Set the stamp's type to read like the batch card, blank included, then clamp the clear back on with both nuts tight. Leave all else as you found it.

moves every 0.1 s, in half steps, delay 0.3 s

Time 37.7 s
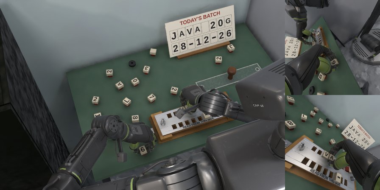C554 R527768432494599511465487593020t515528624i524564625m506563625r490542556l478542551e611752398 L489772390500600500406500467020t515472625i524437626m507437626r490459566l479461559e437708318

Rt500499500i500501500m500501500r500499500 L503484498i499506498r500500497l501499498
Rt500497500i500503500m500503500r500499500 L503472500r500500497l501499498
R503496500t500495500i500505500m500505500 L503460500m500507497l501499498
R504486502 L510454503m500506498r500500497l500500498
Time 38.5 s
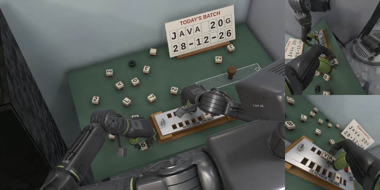C554 R527765433494599511465488593031t514523624i524569626m506569626r490541557l478541551e610751399 L490762391500600500406500467017t515470624i523437625m506437625r490459559l479460554e436705319

R559486591496544498500r500500503l501499504e498484521 L600470551t500489497r499499498l500499499
R565496596496548498500r500500502l501500504e499484523 L606480553
R565498596497548500500r500500502e498482524 L606492553
R565498596497548500500r500500502e495480526 L605498552
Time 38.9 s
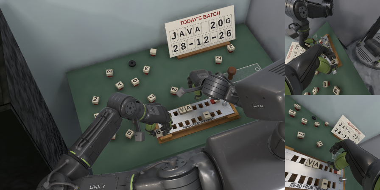C554 R535759445497599510485490598034t514522624i524571626m506572626r490540563l478539556e609749403 L505755399500600500406500467018t515470624i524436625m506437626r490459557l479459552e439711330

R563496595497548500500r500500502l500500501e490476530 L601498550500500500500
R563498595496548501500e486470532 L602498551
R565498596497548502500 L602498551
R567496597498548501500 L601500550
